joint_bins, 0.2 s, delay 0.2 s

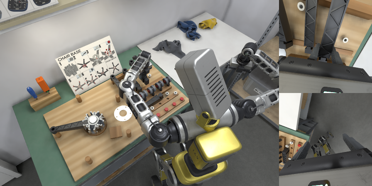R joints 127 89 -101 122 -75 111 -109, 300 -380 257, 0 0 -100, -57 -82 0, 110. L joints 91 17 -95 60 87 -83 62, 586 115 122, 10 3 -99, 31 -95 0, 36. Torso joints 372. Base. Camera -231 401 1124, 55 -18 -81, -31 -95 -1

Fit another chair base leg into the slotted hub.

128 128 128 128 128 128 128 255 137 161 125 152 134 123 119 3 128 128 128 128
